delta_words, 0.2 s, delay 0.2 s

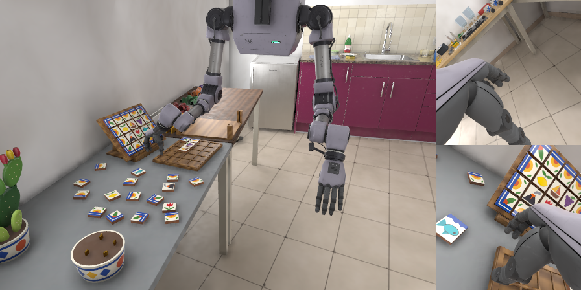R -306 599 1270, 0 100 0, -82 0 57, 65, tips 15 7 125, 24 87 126, 5 87 125, -11 40 66, -27 38 59. L 343 593 843, 0 100 0, 39 0 92, 96, tips 15 12 123, 26 -105 124, 5 -106 125, -16 -106 122, -40 -102 103. Base. Camera 676, -1 41 91, 100 2 0

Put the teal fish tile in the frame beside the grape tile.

R left 58 down 14 near 69 cw 4 open 1t500500500i500500500m500500500r500500500l500500500 L right 0 tipaway 0 B500500500
